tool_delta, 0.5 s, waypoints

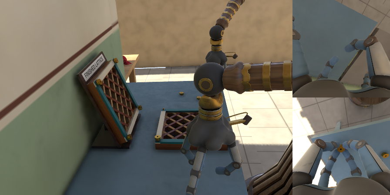R 373 655 1614, 0 100 0, -92 0 -40, 18, tips 0 -20 179, 19 0 178, 0 18 179, -20 0 178. L 135 543 642, 0 100 0, 85 0 -53, 33, tips 0 26 163, 146 0 157, 0 -26 162, -146 0 158. Base. Camera 713, -4 42 91, 100 9 0

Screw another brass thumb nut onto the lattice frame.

R574548456500501454485t500512493i484500491m500482490r517500491 L500500500500500500501t500499500i500500500m500501500r500500500 B500500500
